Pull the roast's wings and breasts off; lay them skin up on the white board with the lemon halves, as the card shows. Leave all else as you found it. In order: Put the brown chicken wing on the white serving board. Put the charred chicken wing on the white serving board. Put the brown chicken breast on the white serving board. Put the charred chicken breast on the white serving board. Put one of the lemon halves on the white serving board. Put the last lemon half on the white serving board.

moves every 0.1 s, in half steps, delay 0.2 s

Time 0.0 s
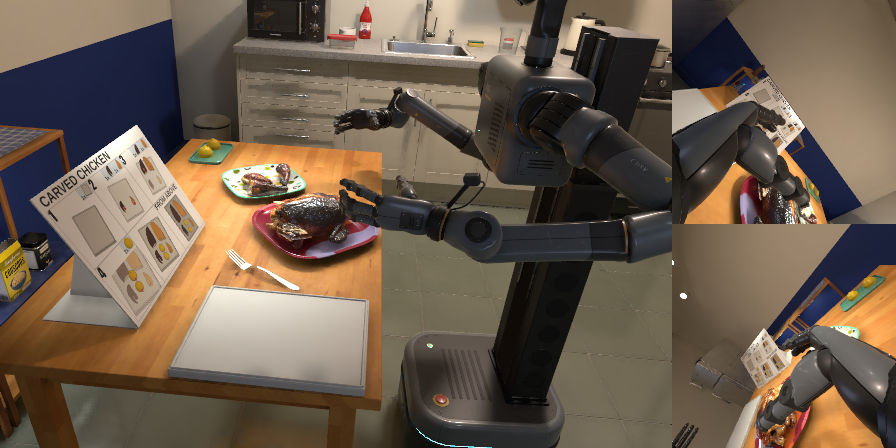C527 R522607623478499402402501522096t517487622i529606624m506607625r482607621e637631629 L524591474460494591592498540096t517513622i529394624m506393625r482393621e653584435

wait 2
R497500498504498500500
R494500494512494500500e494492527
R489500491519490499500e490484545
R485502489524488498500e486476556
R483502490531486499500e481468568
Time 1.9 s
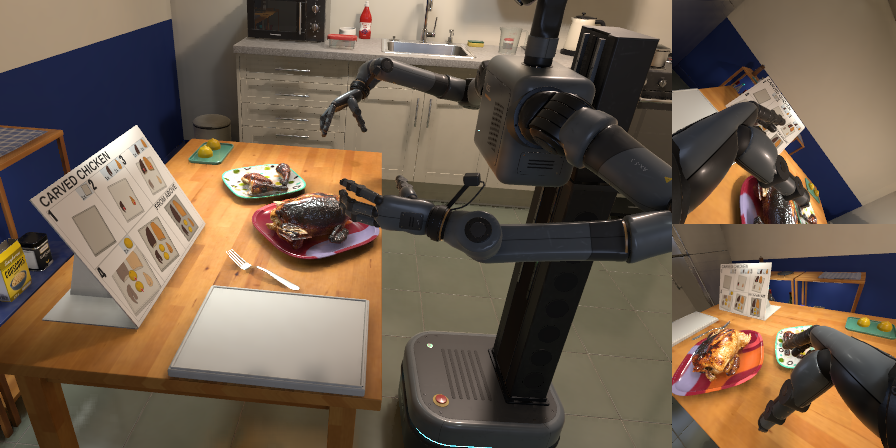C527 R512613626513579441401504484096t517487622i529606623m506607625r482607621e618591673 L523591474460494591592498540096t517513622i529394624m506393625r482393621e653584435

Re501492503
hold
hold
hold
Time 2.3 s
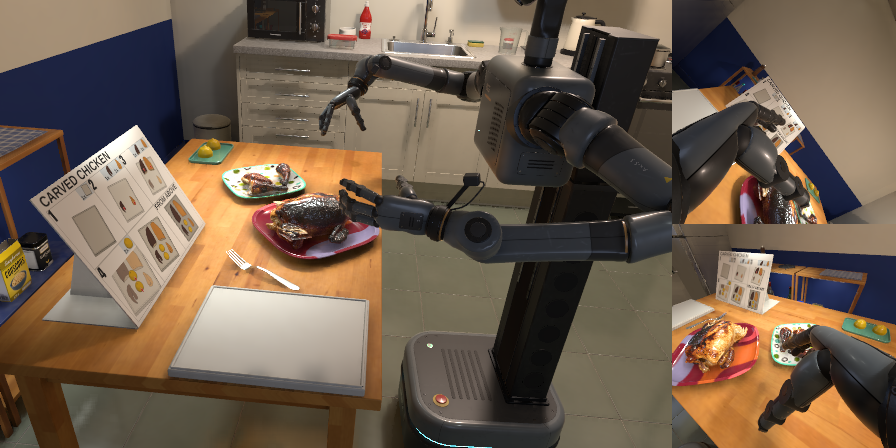C527 R512613627514581443401505484096t517487622i529606623m506607625r482607621e618588674 L523591474460494591592498540096t517513622i529394624m506393625r482393621e653584435

hold
L499500502
L494502503499500502500
L490504506498498503500
L483508509496496502500
L478510515496496502500
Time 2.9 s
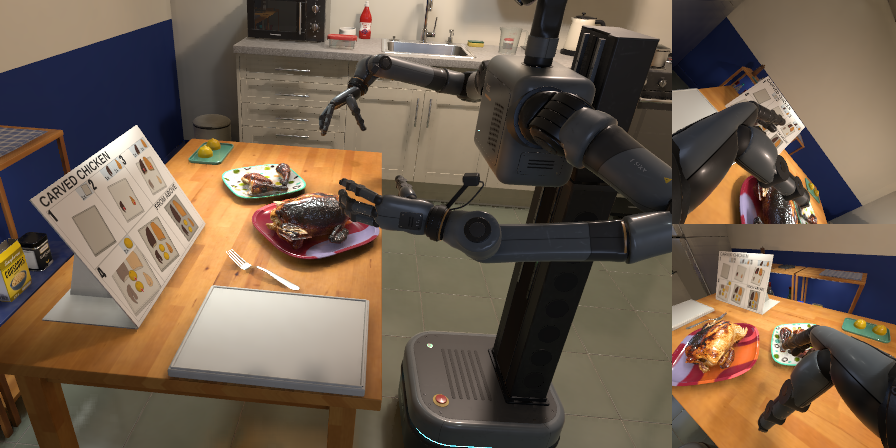C527 R512613627514581443401505484096t517487622i529606623m506607625r482607621e618588674 L522591474459494591591499541096t517513622i529394624m506393625r482393621e652586435

L472512521495498504500
L468514528493498505500
L463514536491498504500e462542501
L458516545491498504500e455544502
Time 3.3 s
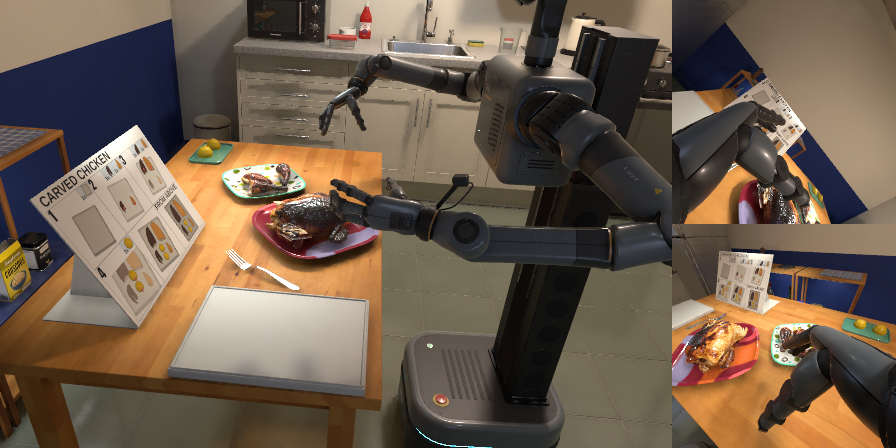C527 R512613627513581443401505484096t517487622i529606623m506607625r482607621e618588674 L516594479458496591590504542096t517513622i529394623m506393625r482393621e646594435

L455516557488500505500
L454514571485504505500
L455512582482506503500
L455510594479510504500
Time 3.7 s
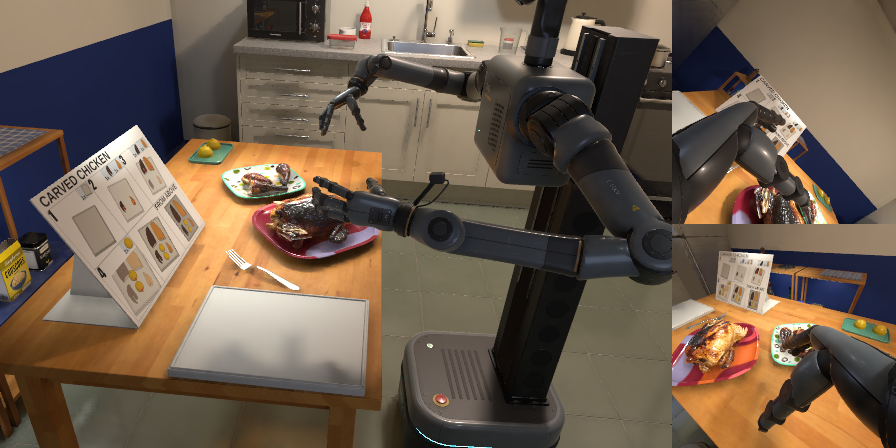C527 R512613627513581443401505484096t517487622i529606623m506607625r482607621e618588674 L507597491458502591590511541096t517513622i529394623m506393625r482393621e635605436

L460506609475514507500e412542512
L466504622473518507500e407540518
L477502632470522508500e402530522
L485498637466524510500e396520523
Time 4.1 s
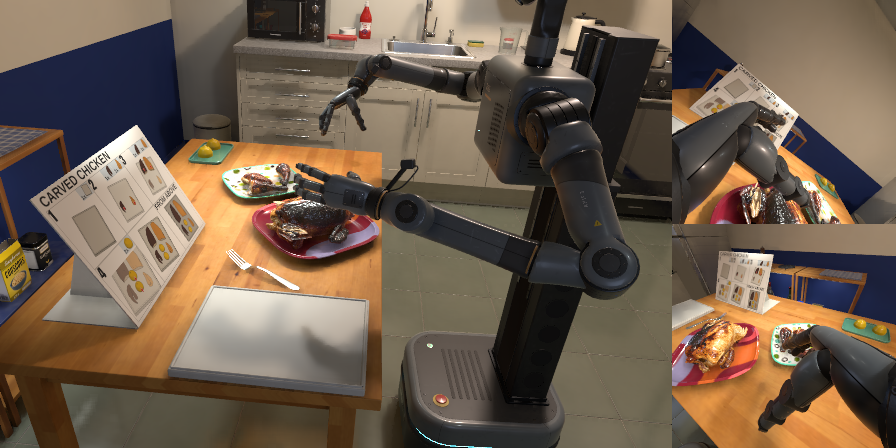C527 R512613627514581443401505484096t517487622i529606623m506607625r482607621e618589674 L499599510465514593593519532096t517513622i529394623m506393625r482393621e616614439

L498496640462526513500e394510527
L509498639460528514500e393502528
L521498635458530517500e395492529
L530502628456532521500e399484531
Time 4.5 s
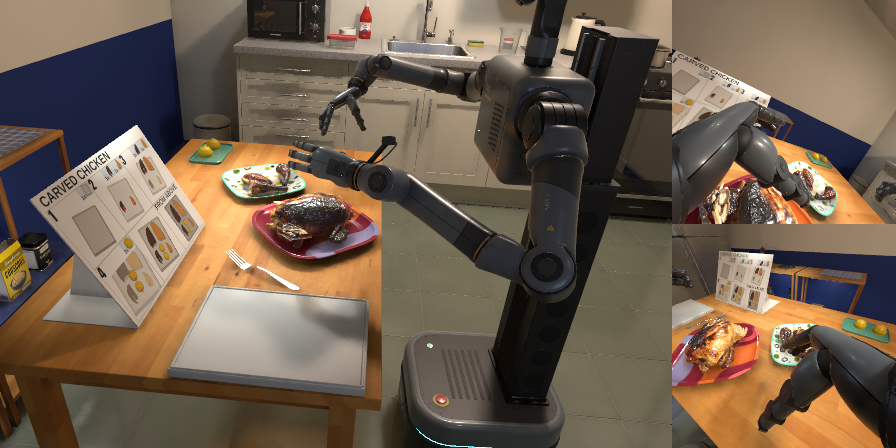C527 R512613627514581443401505484096t517487622i529606623m506607625r482607621e618588674 L497600540480535592594532508096t517513622i529394623m506393625r482393621e594617445

L537504619454534524500e402476533
R500500500 L543508606454534524500e408468535
L546512592454532524500e415464534
L545516577454530527500e423462534
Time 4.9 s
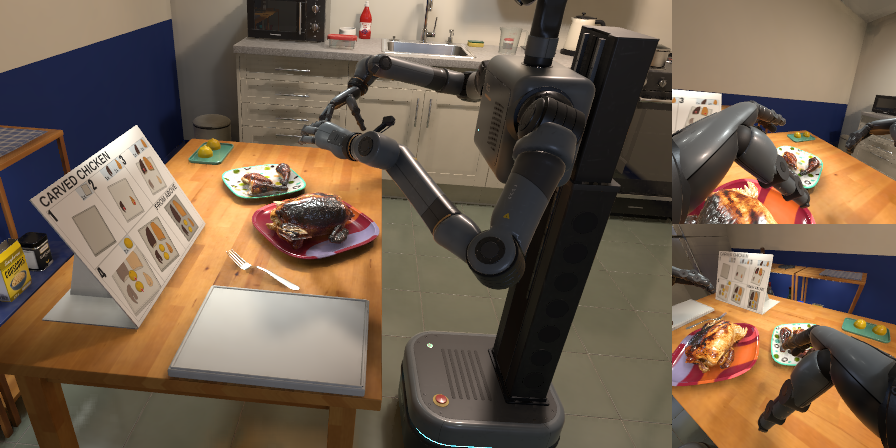C527 R512613627514581443401505484096t517487622i529606623m506607625r482607621e618588674 L505602570494565576584544469096t517513622i529394623m506393625r482393621e573613452

L543518562457528526500
L538518550460526525500
L533518538464524523500
L530518529469520521500
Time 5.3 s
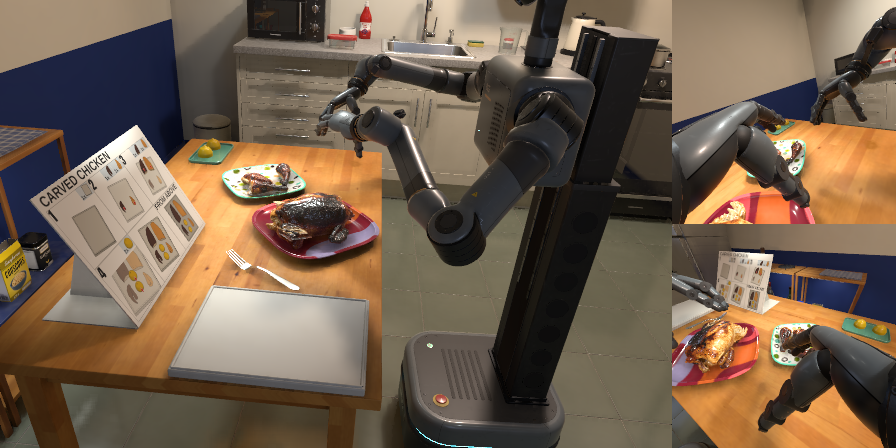C527 R512613627514581443401505484096t517487622i529606623m506607625r482607621e617588674 L513606582494583555568544442096t517513622i529394623m506393625r482393621e557604459

L523514520473516519500
L517512514477514516500
L511510509481512512500
L509506505489508507500
